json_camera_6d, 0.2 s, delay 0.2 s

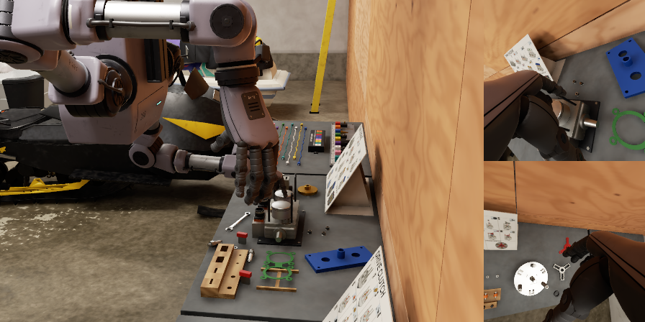R -4 12 868, -33 75 57, 62 63 -46, 96, tips 15 -12 123, 26 105 124, 5 106 125, -16 106 122, -40 102 103. L 95 122 1855, -5 89 45, -82 23 -53, 71, tips 15 12 123, 26 -105 125, 5 -43 74, -11 -40 66, -27 -38 59. Base. Camera 1753, -2 -94 -33
{"right": {"position": [-0.004, 0.012, 0.868], "rotation": [0.706, -0.206, 0.678, 0.625, 0.632, -0.459], "gripper": 0.096, "thumb": [0.015, -0.012, 0.123], "index": [0.026, 0.105, 0.124], "middle": [0.005, 0.106, 0.125], "ring": [-0.016, 0.106, 0.122], "little": [-0.040, 0.102, 0.103]}, "left": {"position": [0.095, 0.122, 1.855], "rotation": [0.574, 0.395, -0.717, -0.817, 0.228, -0.529], "gripper": 0.071, "thumb": [0.015, 0.012, 0.123], "index": [0.026, -0.105, 0.125], "middle": [0.005, -0.043, 0.074], "ring": [-0.011, -0.040, 0.066], "little": [-0.027, -0.038, 0.059]}, "base": [0.000, 0.000, 0.000]}

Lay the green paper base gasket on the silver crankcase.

{"right": {"position": [-0.004, 0.013, 0.868], "rotation": [0.706, -0.206, 0.678, 0.625, 0.632, -0.459], "gripper": 0.096, "thumb": [0.015, -0.012, 0.123], "index": [0.026, 0.105, 0.124], "middle": [0.005, 0.106, 0.125], "ring": [-0.016, 0.106, 0.122], "little": [-0.040, 0.102, 0.103]}, "left": {"position": [0.101, 0.156, 1.850], "rotation": [0.487, 0.444, -0.752, -0.872, 0.206, -0.444], "gripper": 0.061, "thumb": [0.015, 0.004, 0.124], "index": [0.025, -0.096, 0.126], "middle": [0.005, -0.043, 0.074], "ring": [-0.011, -0.040, 0.066], "little": [-0.027, -0.038, 0.059]}, "base": [0.000, 0.000, 0.000]}
